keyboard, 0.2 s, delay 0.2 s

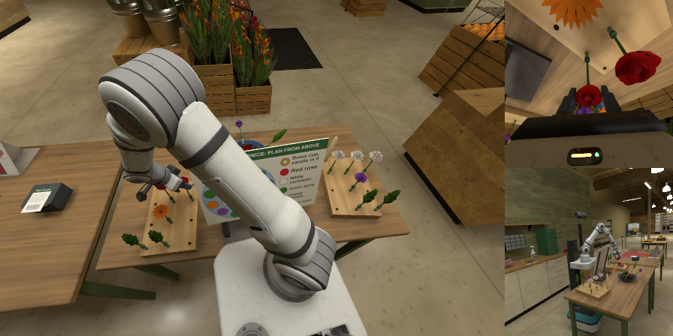R -268 645 397, 25 91 35, -81 0 58, 46. Base. Head -14 54. Camera 830, 0 81 59, 100 0 0

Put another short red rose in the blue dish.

> r15 x4
